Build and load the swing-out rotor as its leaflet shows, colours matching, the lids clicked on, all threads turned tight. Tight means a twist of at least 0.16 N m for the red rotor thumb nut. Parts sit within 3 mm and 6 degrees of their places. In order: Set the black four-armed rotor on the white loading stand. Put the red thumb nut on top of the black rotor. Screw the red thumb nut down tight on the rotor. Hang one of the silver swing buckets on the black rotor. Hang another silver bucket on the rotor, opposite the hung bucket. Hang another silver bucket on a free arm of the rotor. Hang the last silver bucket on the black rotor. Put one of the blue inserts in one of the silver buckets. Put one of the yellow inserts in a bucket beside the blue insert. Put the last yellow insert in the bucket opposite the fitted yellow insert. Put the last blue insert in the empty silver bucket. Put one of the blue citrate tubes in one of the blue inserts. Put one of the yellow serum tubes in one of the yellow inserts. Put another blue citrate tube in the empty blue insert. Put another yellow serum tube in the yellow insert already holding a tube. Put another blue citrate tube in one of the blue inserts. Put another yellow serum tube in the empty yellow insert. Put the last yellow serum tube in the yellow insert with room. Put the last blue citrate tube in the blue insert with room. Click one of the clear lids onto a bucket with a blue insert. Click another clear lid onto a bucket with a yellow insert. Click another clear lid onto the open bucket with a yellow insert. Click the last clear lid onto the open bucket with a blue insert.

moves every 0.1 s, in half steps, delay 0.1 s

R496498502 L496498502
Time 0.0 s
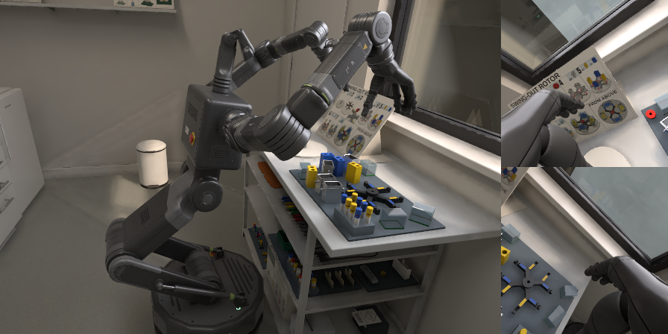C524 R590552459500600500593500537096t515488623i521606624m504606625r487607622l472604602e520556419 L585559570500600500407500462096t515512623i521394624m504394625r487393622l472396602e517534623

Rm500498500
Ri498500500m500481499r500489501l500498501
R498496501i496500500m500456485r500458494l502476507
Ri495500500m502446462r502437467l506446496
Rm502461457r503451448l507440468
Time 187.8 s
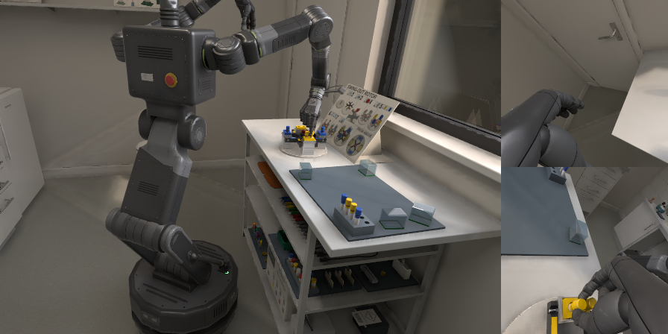C524 R570606583501600501456501410004t515533624i516559625m506545562r490543556l478542551e557501561 L498508665500600500460500408096t515512623i521394624m504394625r487393622l472396602e421503649

hold
hold
hold
R497498499t501505499i501495499
R497500499t500501500i500499500
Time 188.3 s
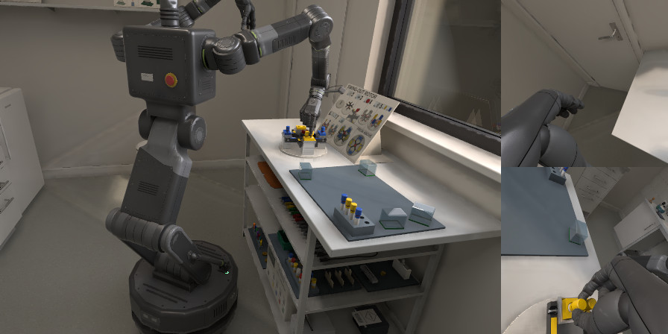C524 R570606583501600501456501410004t515533624i516559625m506545562r490543556l478542551e557501561 L498508665500600500460500408096t515512623i521394624m504394625r487393622l472396602e421503649

R497502499t500499500i500501500
Rt500498500i500501500
R496486497t500498500i500502500
R496472497t500497500i499503500
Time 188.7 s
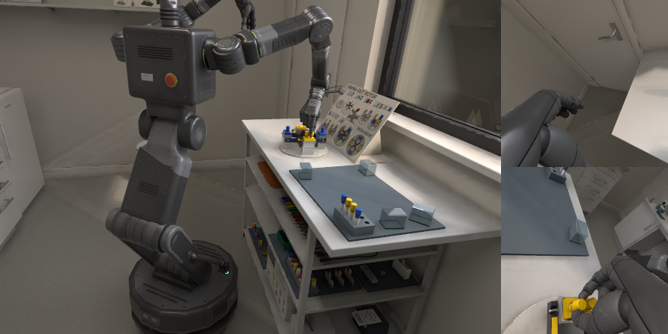C524 R570607583501600501456501410008t515530624i516561626m506545562r490543556l478542551e557501561 L498508665500600500460500408096t515512623i521394624m504394625r487393622l472396602e421503649

R497460495t500496500i499505500m500499504r500498504l500499503
R497458490t500497500r500499504
R498468470500502500500i500503500m500499507r500498507l501498506
R500484444500504500500m500500505l500499503
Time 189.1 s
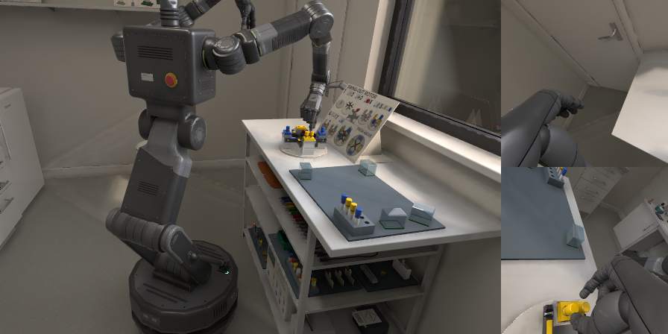C524 R570600582501600501456502410013t515527624i515566626m507544566r490542559l478541554e556496556 L498508665500600500460500408096t515512623i521394624m504394625r487393622l472396602e421503649

R503496409500506500500m500500503r500500503l500500503
R504498381498508501500m500500502r500500502l500500502
R506498362498508501500m500500502r500500502
R505496356500508500500m500500502e490480402
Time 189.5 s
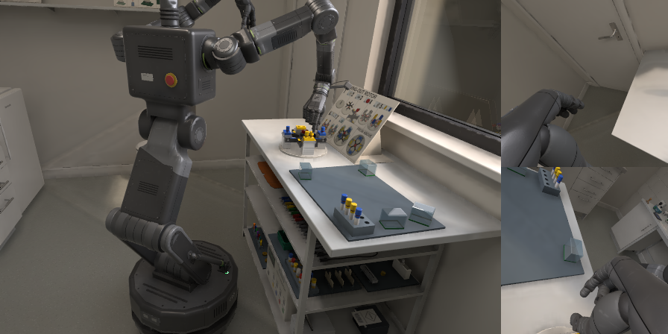C524 R571599563500600501452501412014t515527624i515567626m507543571r490541564l478540558e557493538 L498508665500600500460500409096t515512623i521394624m504394625r487393622l472396602e421503649

R505498351500510500500m500500502r500500501l501500501e480474413
R505496351497510499500m500500502e477472433
R506496349497510499500m500500502e474474446
R507496351497510499500l500499501
